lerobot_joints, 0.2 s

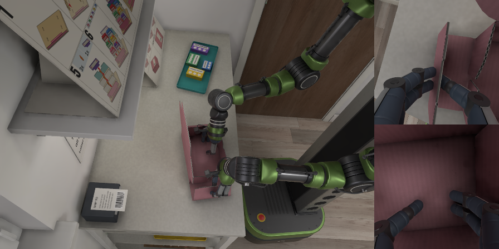R joints -15 7 83 37 -76 94, 515 -40 821, 14 -2 -99, 6 -100 2, 40, tips 0 -29 145, 12 28 146, -12 28 147. L joints -5 -1 98 27 -79 95, 516 167 857, 24 21 -95, 13 -97 -18, 0, tips 0 7 145, 12 -8 146, -12 -10 146. Torso joints 709. Base. Camera 711 508 1823, -10 -55 -83, -99 8 7
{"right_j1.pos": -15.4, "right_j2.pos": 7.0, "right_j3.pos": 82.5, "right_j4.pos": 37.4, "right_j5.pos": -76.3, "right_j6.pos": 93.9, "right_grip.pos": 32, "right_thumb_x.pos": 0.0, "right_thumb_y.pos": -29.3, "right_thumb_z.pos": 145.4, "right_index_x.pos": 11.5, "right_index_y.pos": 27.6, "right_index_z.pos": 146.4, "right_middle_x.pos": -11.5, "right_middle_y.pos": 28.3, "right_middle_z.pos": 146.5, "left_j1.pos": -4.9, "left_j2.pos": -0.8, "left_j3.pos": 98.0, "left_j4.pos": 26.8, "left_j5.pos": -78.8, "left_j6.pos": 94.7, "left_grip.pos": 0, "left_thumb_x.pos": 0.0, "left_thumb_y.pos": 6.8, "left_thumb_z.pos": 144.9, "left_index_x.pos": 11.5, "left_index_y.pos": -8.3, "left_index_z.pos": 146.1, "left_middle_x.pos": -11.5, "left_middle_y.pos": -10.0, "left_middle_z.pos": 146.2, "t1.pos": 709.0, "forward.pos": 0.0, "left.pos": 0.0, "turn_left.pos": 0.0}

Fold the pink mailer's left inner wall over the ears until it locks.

{"right_j1.pos": -15.1, "right_j2.pos": 6.9, "right_j3.pos": 80.3, "right_j4.pos": 38.0, "right_j5.pos": -74.5, "right_j6.pos": 92.0, "right_grip.pos": 20, "right_thumb_x.pos": 0.0, "right_thumb_y.pos": -26.0, "right_thumb_z.pos": 145.3, "right_index_x.pos": 11.5, "right_index_y.pos": 27.4, "right_index_z.pos": 146.3, "right_middle_x.pos": -11.5, "right_middle_y.pos": 24.1, "right_middle_z.pos": 148.5, "left_j1.pos": -5.1, "left_j2.pos": -0.5, "left_j3.pos": 98.8, "left_j4.pos": 26.6, "left_j5.pos": -79.8, "left_j6.pos": 95.5, "left_grip.pos": 0, "left_thumb_x.pos": 0.0, "left_thumb_y.pos": -1.3, "left_thumb_z.pos": 140.8, "left_index_x.pos": 11.5, "left_index_y.pos": -2.4, "left_index_z.pos": 143.7, "left_middle_x.pos": -11.5, "left_middle_y.pos": -2.2, "left_middle_z.pos": 143.4, "t1.pos": 708.0, "forward.pos": 0.0, "left.pos": 0.0, "turn_left.pos": 0.0}
